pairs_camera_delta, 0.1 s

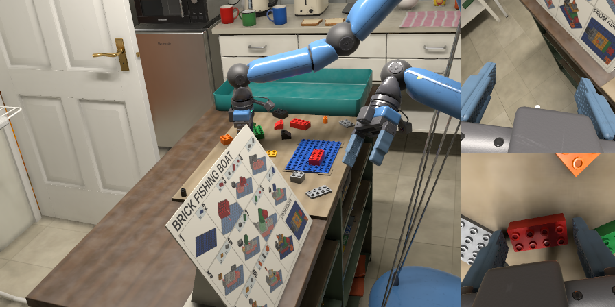R 52 -36 1695, 11 88 46, 20 -48 86, 78. L 297 13 1203, -42 88 -22, -36 5 93, 94. Base. Camera 1657, -11 -88 -46

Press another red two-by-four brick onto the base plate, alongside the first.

R: position x=+0 y=+5 z=+2 rotation rx=+0.0 ry=+0.0 rz=+0.1 grip=-40 | L: position x=+0 y=+0 z=+0 | base forward=+0 left=+0 turn_left=+0.0
